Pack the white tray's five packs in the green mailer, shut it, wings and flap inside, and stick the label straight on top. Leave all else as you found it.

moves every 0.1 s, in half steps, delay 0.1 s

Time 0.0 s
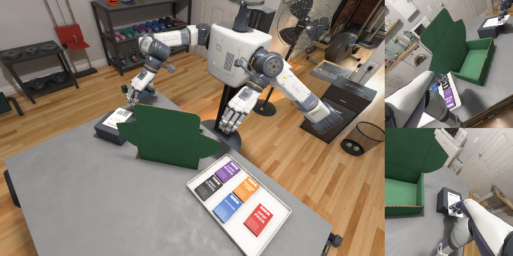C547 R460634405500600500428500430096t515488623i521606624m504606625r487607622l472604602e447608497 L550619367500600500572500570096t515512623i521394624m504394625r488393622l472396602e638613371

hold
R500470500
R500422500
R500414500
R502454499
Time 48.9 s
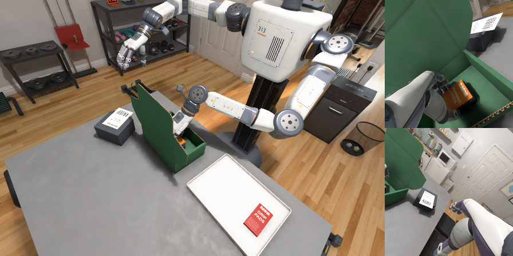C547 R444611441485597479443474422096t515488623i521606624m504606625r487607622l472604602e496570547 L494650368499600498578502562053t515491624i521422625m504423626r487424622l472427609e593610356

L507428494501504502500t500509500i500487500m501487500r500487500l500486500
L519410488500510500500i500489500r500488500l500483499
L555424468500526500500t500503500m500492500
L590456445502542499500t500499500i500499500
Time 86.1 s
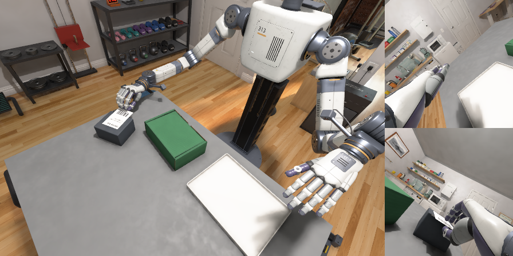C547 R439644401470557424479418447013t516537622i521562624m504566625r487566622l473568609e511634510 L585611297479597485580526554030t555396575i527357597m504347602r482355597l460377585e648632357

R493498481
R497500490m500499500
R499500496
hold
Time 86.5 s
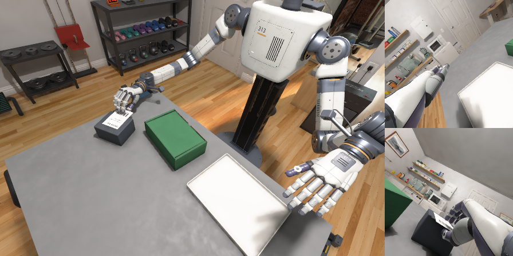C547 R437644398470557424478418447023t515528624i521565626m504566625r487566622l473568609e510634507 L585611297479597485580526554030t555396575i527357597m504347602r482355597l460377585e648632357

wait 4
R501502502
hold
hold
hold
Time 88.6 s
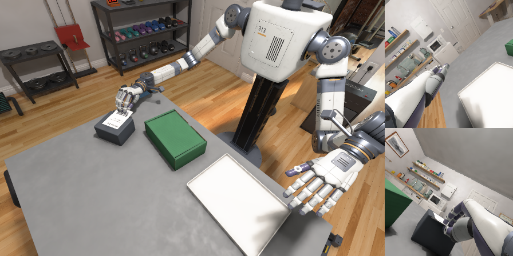C547 R437644398470557424479418447000t515539624i522553625m504554625r487552622l473551609e510634507 L585611297479597485580526554030t555396575i527357597m504347602r482355597l460377585e648632357

R500484500t501509497
R500468500
R500456500i499493498m500497499l500499500
R501444502
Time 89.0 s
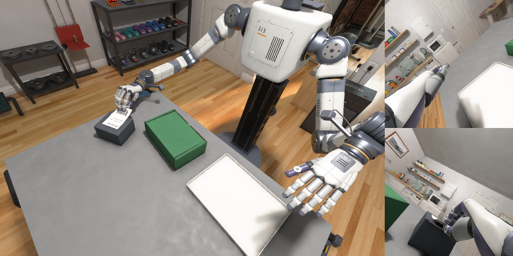C547 R437638398470557424479418447000t515541623i521552625m504553625r488548621l473550609e507631510 L584611297479597485580526554030t555396575i527357597m504347602r482355597l460377585e648632357

R501434502i500494498
R498424501
R498418499
R500432500
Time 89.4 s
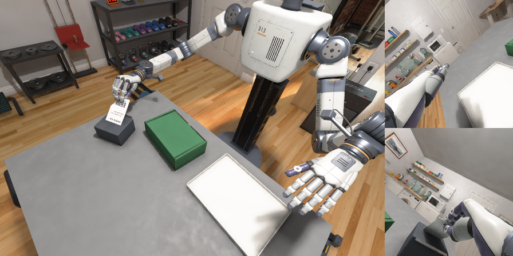C547 R437624398470558424478418447000t515541623i521551625m504553625r488548621l473550609e498620517 L584611297479597485580526554030t555396575i527357597m504347602r482355597l460377585e648632357

R500462500
hold
hold
R500500500
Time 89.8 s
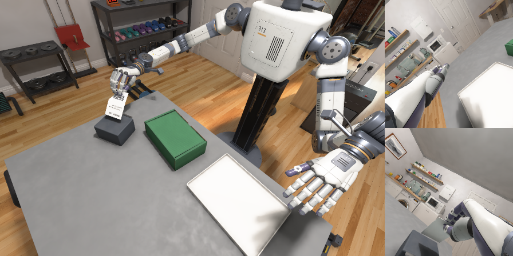C547 R437619398470558424478418447000t515541623i521551625m504553625r488548621l473550609e495615519 L585611297479597485580526554030t555396575i527357597m504347602r482355597l460377585e648632357

R506500498500496500500m501497498 L495502504500502500500
R541498484498476501500e512526484 L468516528502520499500
R582496466498452501500e516536468 L437532556504542499500
R605496453498440499500 L417542572504556499500
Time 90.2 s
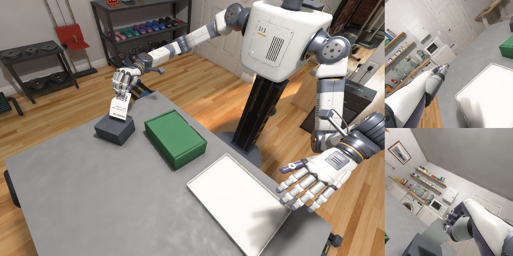C547 R446619395482557420487418445000t515541623i521551625m504553625r488548621l473550609e497619516 L578614302477597489587525543030t555396575i527357597m504347602r483355597l460377585e646633358

R610492450496436499500 L413544573502560499500
R614492449496434499500 L411546575504562499500
R614492449496432499500 L412546577504562499500
R612492447496432499500 L412546577504560499500
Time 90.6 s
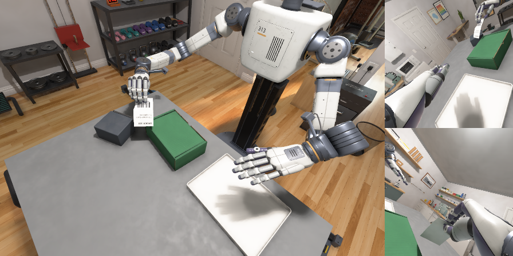C547 R470617384520555419512416447000t515541623i521551625m504553625r488548621l473550609e496621504 L561623318477597501597523504030t555396575i527357597m504347602r483355597l460377585e639634359

R610496448496434499500 L411546575504558499500e440500503
R595512454498444499500 L409544576504560499500e432496503
R573528464498458501500 L411546575504560499500e430492503
R543526482500476500500 L425554565502550499500e442494508
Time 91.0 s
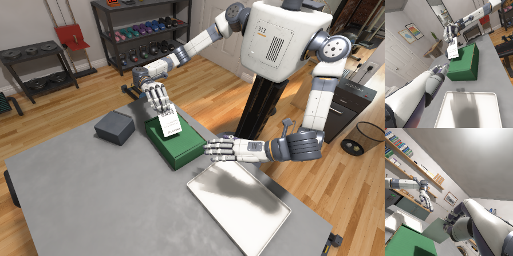C547 R490619375549553431531415457000t515541623i521551625m504553625r488548621l473550609e496621487 L543633334481597512591522464030t555396575i527357597m504347602r483355597l460377585e626633359

L443562550502536499500
R502502501500498500500 L470544527502520499500
L491518511501508502500
hold
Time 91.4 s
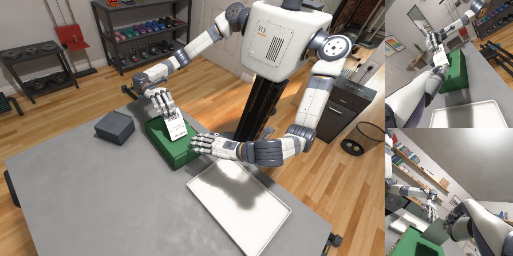C547 R492621375552553433532415458000t515541623i521551625m504553625r488548621l473550609e496622485 L535641341484597516583522449030t555396575i527357597m504347602r483355597l460377585e621633361

hold
hold
R510492493500498500500
R521486486
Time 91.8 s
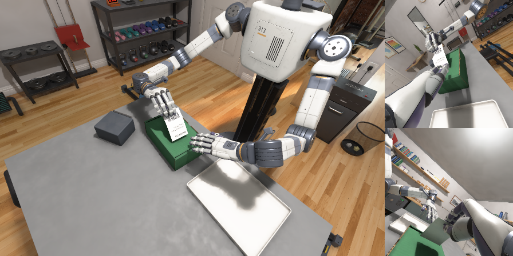C547 R493621374553553433533415458000t515541623i521551625m504553625r488548621l473550609e496622485 L536641341483597516583523449030t555396575i527357597m504347602r483355597l460377585e621633361

R519498488500498500500
R509518495t501506498m500496498
R501528502
R495528505
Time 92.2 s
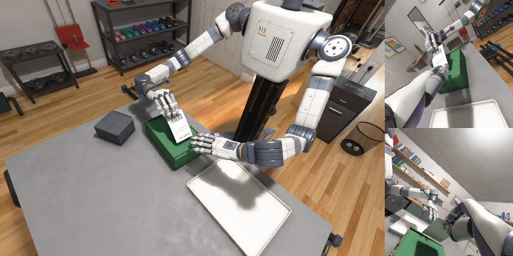C547 R495622373553553434533415459000t515540623i521551625m504552624r488548621l473550609e497622484 L536641341483597516583523449030t555396575i527357597m504347602r483355597l460377585e621633361

R490522509
R489518512
R487520514
R487520514
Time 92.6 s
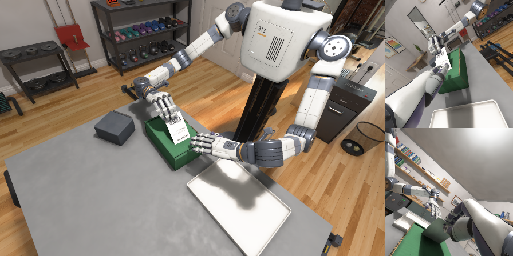C547 R493627375553553434533415459000t515540623i521551625m504552624r488548621l473550609e497623484 L536641341483597516583523449030t555396575i527357597m504347602r483355597l460377585e621633361

R489522512
R491522511
R493524510
R490524509
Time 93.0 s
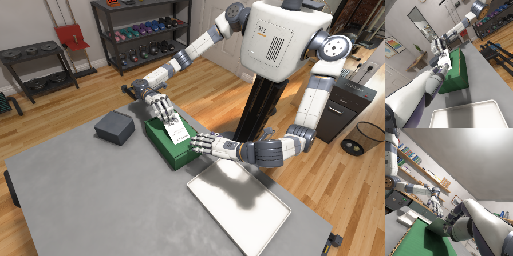C547 R491631378553553434533415459000t515540623i521551625m504552624r488548621l473550609e498624485 L536641341483597516583523449030t555396575i527357597m504347602r483355597l460377585e621633361

R492524509
R493524506
R495526505
R495524505
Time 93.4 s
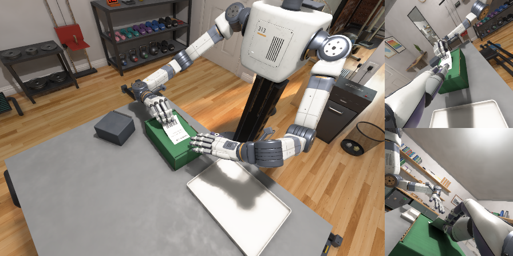C547 R490636379553553434533415459000t515540623i521551625m504552624r488548621l473550609e499625485 L536641341483597516583523449030t555396575i527357597m504347602r483355597l460377585e621633361

hold
R499506502
R500502500
hold
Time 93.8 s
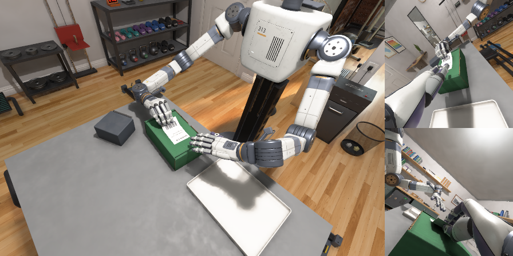C547 R489638380553553434533415459000t515540623i521551625m504552624r488549621l473550609e499625484 L536641341483597516583523449030t555396575i527357597m504347602r483355597l460377585e621633361

hold
L483508520
L466516541
L456522556
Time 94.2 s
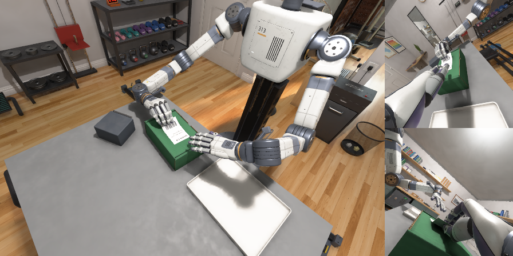C547 R489638379553553434533415459000t515540623i521551625m504552624r488549621l473550609e499625484 L534642343483597516583523449030t555396575i527357597m504347602r483355597l460377585e621634362

L457522554
L465526545e490508517
L474528534500500500500e502504506
L485532521e507504502
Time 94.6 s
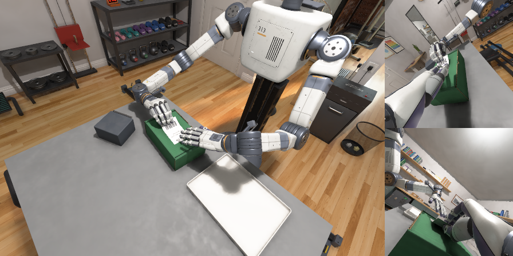C547 R489638379553553434533415459000t515540623i521551625m504552624r488549621l473550609e499625484 L526647353484597516583522449030t555396575i527357597m504347602r483355597l460377585e617636366

Ri499495498r500498499 L494532508
L499530502
L500526500
L500518500
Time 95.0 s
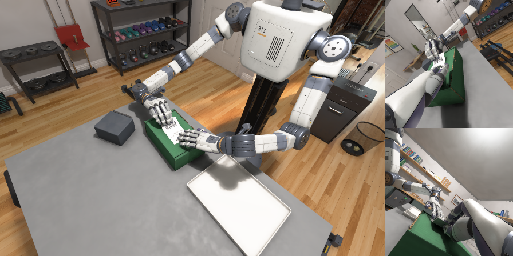C547 R489638379553553434533415459000t515540623i521551625m504552624r487548621l473550609e499625484 L524653355484597516583523449030t555396575i527357597m504346601r483355597l460377585e619637367

hold
Lm500503503
Rm500497498r501497499 Lm500503504
Lm500504505r500502503
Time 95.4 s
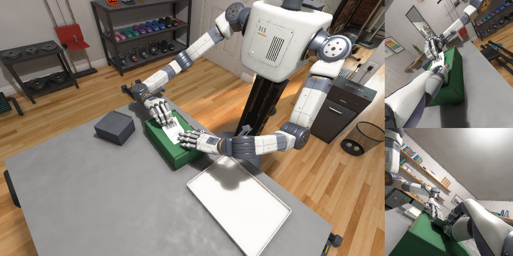C547 R489638380553553434533415459000t515540623i521551625m504552624r487548621l473550609e499625484 L524654355482597517583524449031t555396575i527356597m504344599r483353595l460377585e619638368

R501498498505500505500t500503499i500498499m500498499r500499499
R502494493516500512500t500501500i500501500m500500501r500501500e490488507 Lr499502502
R505492490524500520500t500498500i500502500m500502500r500503500l500502500 Lm500504505r499502503
R509490487529500523500t500496500i500504500m500505500r500505500l500505500 Lm500505505r499503503
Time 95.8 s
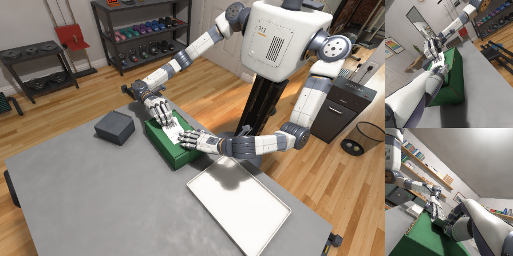C547 R490637379549563439539422451000t515539624i521552625m504553625r488549621l473550609e497623486 L524654355482597517583524449031t555396575i527356597m504345600r482354597l460377585e619638368

R509494487530500525500t500488500i500513500m500512500r499517501l500515501 Lr499502502
R509494487531500527500t500485501m500512501r500513500l499514500
R507496490532500526500t500484501i500510500l500509500 Lm500505506r500503502
R509496489532500524500t499488500r500505500l500506499
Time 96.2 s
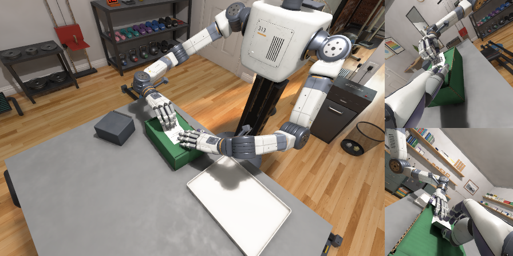C547 R491637377538580453550440438021t515528624i521564625m504564625r487563621l473563610e492617486 L524654355482597517583524449030t555396575i527356597m504346600r482354596l460377585e619638368

R504498493527500521500t500493500l500505500 Lm501505506
R498498501519500515500m500501500 Lm501506507r500504503
R489498512511500509500t500499500r500501500
R483494520 Lm500507507r500504505
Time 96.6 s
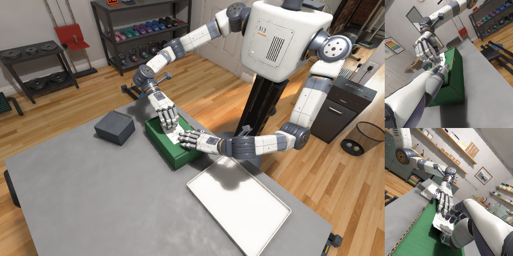C547 R492637377527591467557458429031t515521624i521566625m504566625r487566622l473569610e488609484 L524654355482597517583524449031t555396575i527356597m505345600r482355596l460377585e619638368

R475488528t499500500 L502506499r500503504
R472480533t500504500 Lm499507507
R473470531t500506500 Lr500503504
R473458531t500506500 Lm499507507
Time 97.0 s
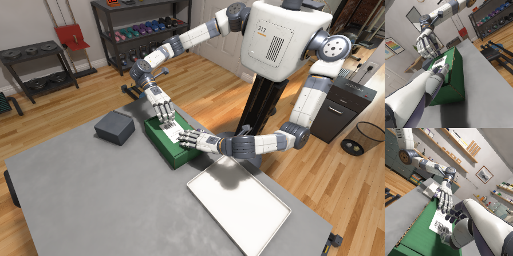C547 R486634383526591468557459429028t515524624i521566625m504566625r487567621l473569610e485606489 L524654355482597517582525449030t555396575i527356597m505346601r482356597l460377585e619638368

R475464522504510501500
R477488509516528504500 Lm498507508
R476510496525544507500 Lm498507508
R477516492527550509500
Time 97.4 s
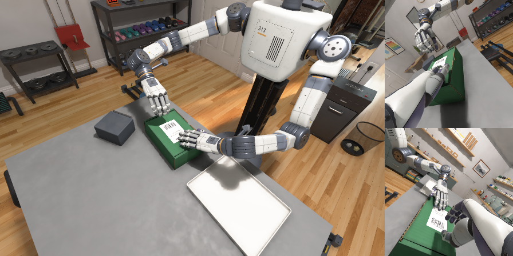C547 R481630386518595473545468417024t515527624i521566625m504566625r487567621l473569610e483601494 L524654355481597517582525449030t555396575i527356597m505347602r482356598l460377585e619638368

R478518490528550511500
R476516490528550511500 Lr500502503
R481514491523544508500
R486510494514532506500 Lm498506507
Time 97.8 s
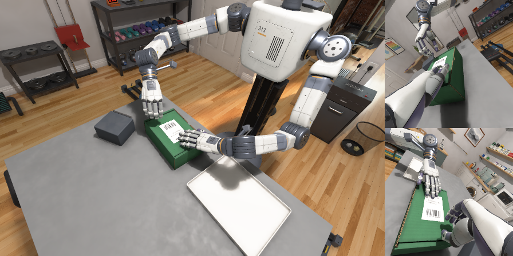C547 R477633385506599486519485403024t515527624i521566625m504566625r487567621l473569610e481596495 L524654355481597517582525449030t555396575i527356597m505347602r482356598l460377585e619638368

R491508496509520504500e502506491 Lr500502502
R491506496509516504500e507520488 Lm498506506r500501501
R497504490507514504500e518548476 Lm498508508
R498500486508512506500e542590457 Lr500502502
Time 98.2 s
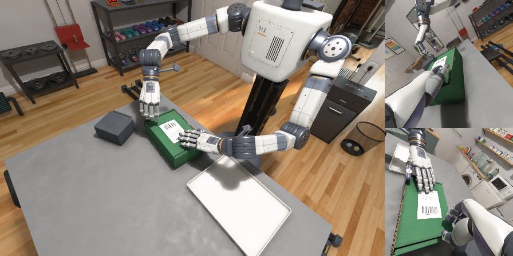C547 R475634385502600493504493400024t515527624i521566625m504566625r487567621l473569610e481596493 L524654355481597517582525449030t555396575i527356597m504346602r482355598l460377585e619638368

R493508496507514502500e559610452 Lm498507506
R489512505506512500500e546576470
Re519530488
Lm498508508
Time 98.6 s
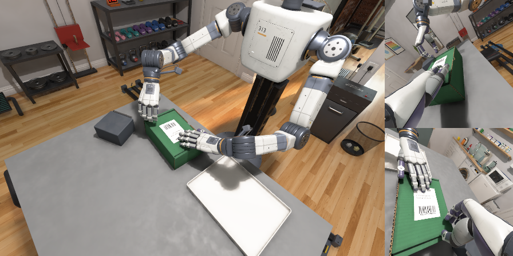C547 R474635385500600497496497400024t515527624i521566625m504566625r487567621l473569610e490614485 L524654355481597517582525449030t555396575i527356597m504347601r482355598l460377585e619638368

Lm498506507
Lm499506507
hold
hold
hold
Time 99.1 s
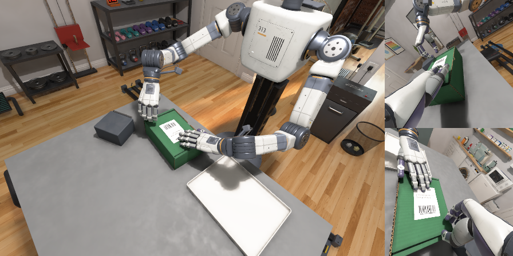C547 R474636385499600497496497400024t515527624i521566625m504566625r487567621l473569610e490614485 L524654355481597517582525449030t555396575i527356597m504346602r482355598l460377585e619638368

R498502499 Lm499507508
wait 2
R497514503 Lm498507507r501501502
R495528505 L501506498
R495534505 L501504498m498506506
R497530503 L502504499m498507507r500504504
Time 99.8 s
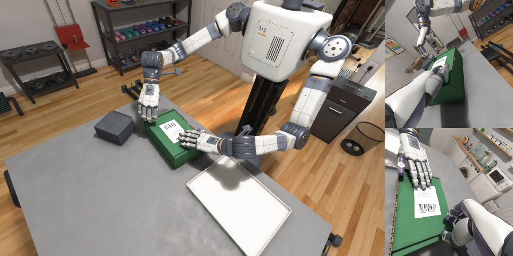C547 R473639385500600497496497400024t515527624i521566625m504566625r487567621l473569610e491615487 L524654355481597517582525449030t555396575i527356597m504347602r483355598l460377585e619638368

R498518501 L515506508r500505505
L524508518m499506506r500504503
Rt499499501 L513510525r501500500
L494510531m503505505r501499498
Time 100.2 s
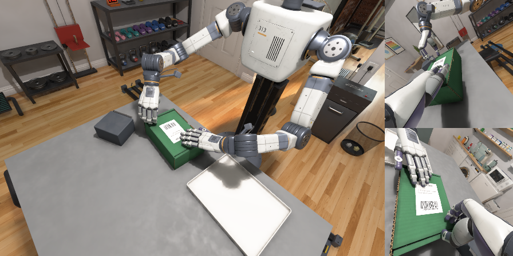C547 R473640386499600497496497400023t515528624i521566625m504566625r487567621l473569610e491616487 L527653358481597517583524450029t555396575i527356597m501348603r482357599l460377585e622639369

L481510535
Rt500499501 L473508537m504504504e488500503
L471508535r500499499e490494493
L472508533m503504505e490492493
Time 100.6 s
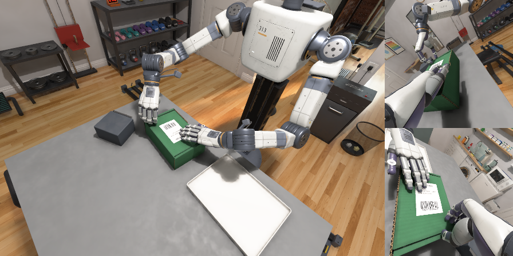C547 R473640386499600497496497400023t515528624i521566625m504566625r487567621l473569610e491616487 L524653364481597517583525450029t555396575i527356597m503348603r483356598l460377585e621640370

L472508533e489492491
Rt500498501 L471506535m502504505e490490488
L472506533e487492491
L471506531m501504504e485490492
